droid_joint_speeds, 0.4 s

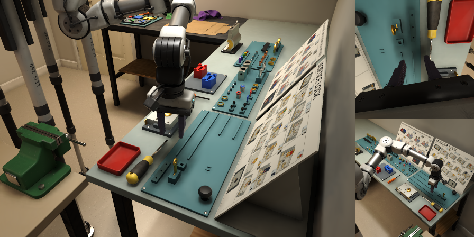R joints -26 104 98 102 78 80 8, 701 -208 95, -1 1 -100, -99 -15 1, 42. Torso joints 624. Camera 967 -723 529, -36 75 -56, 91 42 -2

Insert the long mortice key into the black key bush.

[0.45, -0.10, 0.04, -0.56, 0.02, 0.07, 0.41, 0.61, 0.000]
